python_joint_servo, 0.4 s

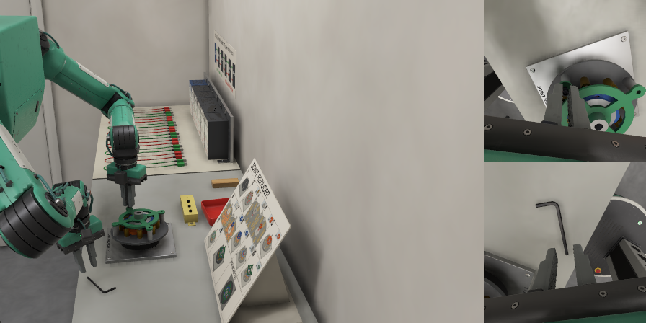R joints 54 47 -112 131 31 -71 151, 292 -158 62, 10 9 -99, -78 -61 -13, 22. L joints 41 38 -79 124 -133 93 149, 365 119 108, 0 0 -100, 93 -37 0, 8. Torso joints 817. Base. Camera 609 -1414 843, 6 93 -37, 100 -6 1
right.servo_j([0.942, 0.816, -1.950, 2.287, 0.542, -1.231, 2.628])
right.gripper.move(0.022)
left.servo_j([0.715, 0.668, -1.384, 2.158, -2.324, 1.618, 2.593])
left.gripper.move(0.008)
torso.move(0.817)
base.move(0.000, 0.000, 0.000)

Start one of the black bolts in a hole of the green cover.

left.servo_j([0.712, 0.668, -1.386, 2.154, -2.328, 1.613, 2.591])
left.gripper.move(0.000)
